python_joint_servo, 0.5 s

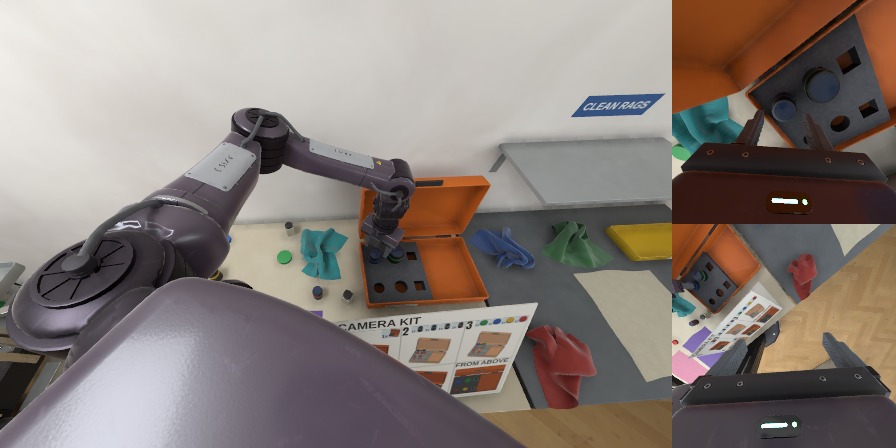R joints 3 147 16 107 -84 59 117, 380 -344 537, 0 0 -100, 0 -100 0, 110. L joints 83 26 -106 86 -70 -5 144, 487 112 102, 0 0 -100, -9 -100 0, 56. Torso joints 828. Base. Head 32 54. Camera 118 37 729, 49 31 -81, 52 -85 0
right.servo_j([0.049, 2.559, 0.279, 1.863, -1.470, 1.028, 2.046])
right.gripper.move(0.110)
left.servo_j([1.440, 0.461, -1.858, 1.501, -1.217, -0.095, 2.517])
left.gripper.move(0.056)
torso.move(0.828)
base.move(0.000, 0.000, 0.000)
head.move(0.550, 0.949)

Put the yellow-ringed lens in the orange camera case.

right.servo_j([0.051, 2.559, 0.279, 1.865, -1.471, 1.028, 2.046])
left.servo_j([1.468, 0.551, -1.848, 1.635, -1.247, -0.110, 2.524])
left.gripper.move(0.062)
head.move(0.548, 0.948)
